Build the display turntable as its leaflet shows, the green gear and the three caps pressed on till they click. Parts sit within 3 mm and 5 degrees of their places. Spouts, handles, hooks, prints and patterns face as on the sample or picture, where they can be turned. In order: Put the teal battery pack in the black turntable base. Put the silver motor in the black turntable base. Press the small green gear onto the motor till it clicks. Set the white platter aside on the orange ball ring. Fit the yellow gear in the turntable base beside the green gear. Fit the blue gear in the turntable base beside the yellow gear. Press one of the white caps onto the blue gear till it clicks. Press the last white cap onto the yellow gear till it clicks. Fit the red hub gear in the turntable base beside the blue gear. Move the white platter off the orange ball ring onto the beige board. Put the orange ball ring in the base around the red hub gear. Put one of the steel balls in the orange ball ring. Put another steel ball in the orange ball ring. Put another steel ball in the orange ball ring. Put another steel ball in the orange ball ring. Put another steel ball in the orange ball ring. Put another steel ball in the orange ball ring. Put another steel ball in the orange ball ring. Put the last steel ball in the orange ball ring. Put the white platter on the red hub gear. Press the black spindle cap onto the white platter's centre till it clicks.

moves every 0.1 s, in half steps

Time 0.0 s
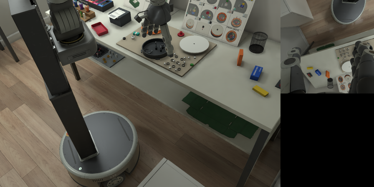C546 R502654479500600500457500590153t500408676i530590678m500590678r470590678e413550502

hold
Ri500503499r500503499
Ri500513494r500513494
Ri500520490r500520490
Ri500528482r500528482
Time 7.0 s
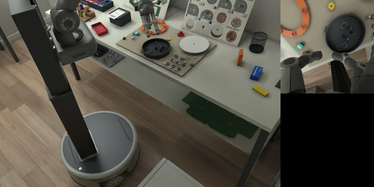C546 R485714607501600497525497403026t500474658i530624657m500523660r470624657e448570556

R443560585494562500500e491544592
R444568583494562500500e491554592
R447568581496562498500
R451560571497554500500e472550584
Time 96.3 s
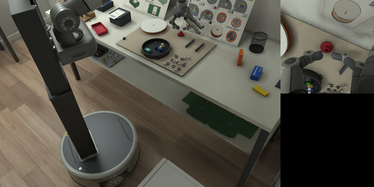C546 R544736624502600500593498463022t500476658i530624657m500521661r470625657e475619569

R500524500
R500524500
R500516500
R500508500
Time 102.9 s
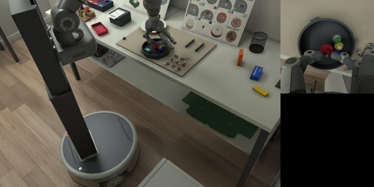C546 R499733587503600499592497461018t500478658i530615666m500520661r470620661e460579553

R499476523
R499480542i500505496e493498507
R497490564i500505496
R498498582501500501500
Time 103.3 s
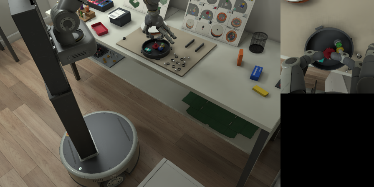C546 R499729593503600499592497461018t500478658i530619662m500520661r470624657e459579555

R497500596i500505496
R499500600
R499500600
R497500602501498501500i500502498
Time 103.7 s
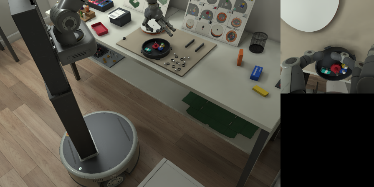C546 R499729617502600499592498461018t500478658i530623659m500520661r470624657e458585566

R497500602
R499500600501500501500
R499502600
R499504592e500548541
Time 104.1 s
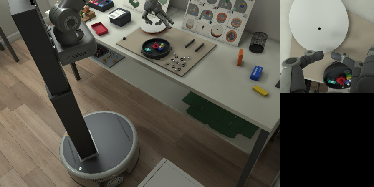C546 R498729640500600499592499461018t500478658i530623659m500520661r470624657e457595578

R498508579503500500500e500546535
R500508558
R500506538
R499504520
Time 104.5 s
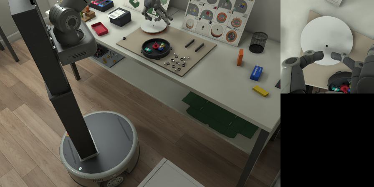C546 R498731654500600500592500461018t500478658i530623659m500520661r470624657e456603585

hold
hold
hold
hold
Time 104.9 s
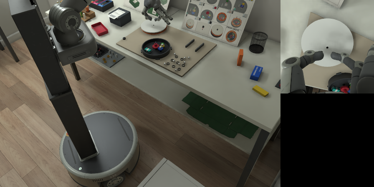C546 R497731654500600500592500461018t500478658i530623659m500520661r470624657e456604585

Rt500496503m500504503
Rt500474513i500501499m500526513r500499501
Rt500437513i500498500m500560514r500497501
Rt500417500i500501497m500579502
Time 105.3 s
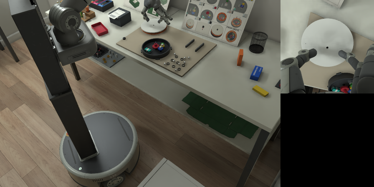C546 R497731654500600500592500461091t500444673i530620661m500558676r470622659e456604585

Rt500424486i500498499m500566492r500497501
Rt500451482i500499499m500542486r500498501
Ri500500498m500521489
Ri500501498m500512492
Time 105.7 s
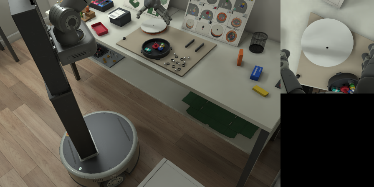C546 R497731654500600500592500461153t500383658i530618661m500614663r470619660e456604585

Rt500496497m500507496
R501504501t500504504i500494503m500496502r500493503
R501514501t500504504i500494503
R500524500
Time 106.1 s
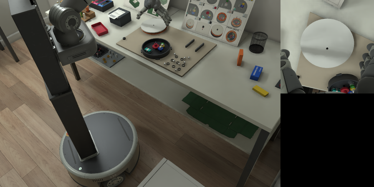C546 R498733654500600500592500461153t500384659i530614663m500612663r470612663e457605586

R500532500t500501501i500500499m500499500r500500501
R500532500t500503503i500499501m500498501r500499501
R500528500t500501500i500499500m500499500
R500520500t500503502i500498501m500498501r500496501
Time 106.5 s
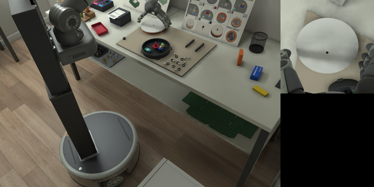C546 R498740654500600500592500461153t500386661i530612663m500610664r470611664e458609587

R499514499t500501501m500501500r500499500
R500506500m500501500
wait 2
Rr500501500
hold
Rt500509507i500492507m500492507r500492506
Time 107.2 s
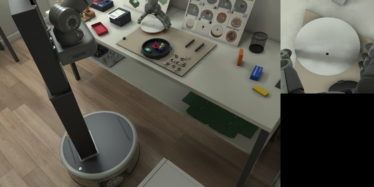C546 R498741654500600500592500461153t500387662i530611664m500611664r470611664e458610588

Rt500512509i500488509m500488509r500488509
Rt500513509i500488509m500487509r500487509
Rt500513509i500487509m500486509r500488508
Rt500501501i500500499m500498501r500501500
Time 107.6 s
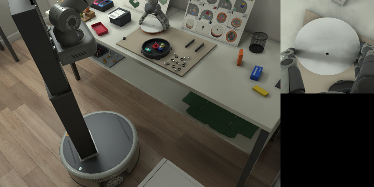C546 R498740655500600500592500461153t500397670i530599674m500602672r470598674e458610588

Rt500503501i500501499m500496501r500502498
Rt500507503i500500499m500495502r500501499
Rt500509504i500497501m500494503r500498501
R501496499t500509505i500496502m500492504r500497502
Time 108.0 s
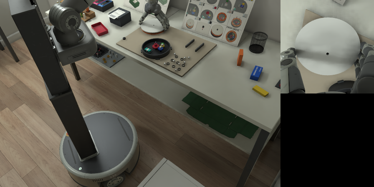C546 R498741655500600500592500461153t500398670i530600672m500603671r470599673e458610587

R501490499t500508504m500491504r500497501
R506478494i500496502m500490504r500497501
R513468485t500508504m500490505
R526470472i500496502
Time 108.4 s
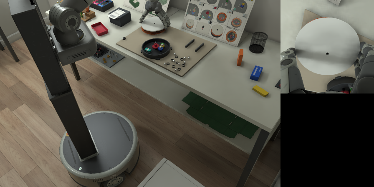C546 R500736652501600500592500461153t500398670i530599673m500602671r470598673e458607586

R542482460
R554492449
R561498442499498501500
R565498438
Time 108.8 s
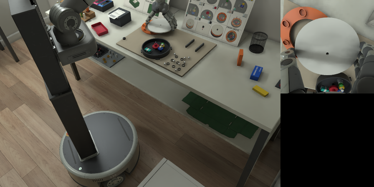C546 R512734641500600500593500462153t500398670i530598673m500602672r470598673e463605579

R567500437e538508456
R565500435e535506456
R565500435
R565498438
